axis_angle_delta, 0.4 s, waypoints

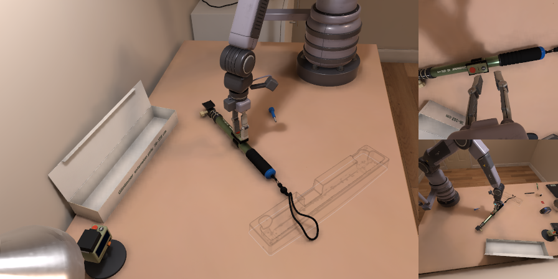R 437 -221 829, 0 -1 -100, 69 72 -1, 24. Camera 1085 -83 1406, -70 -24 -67, -24 97 -10

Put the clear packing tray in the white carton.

position: 1.8 3.1 0.9; rotation: -0.20 -0.02 0.98 26.0; gripper: 2.4
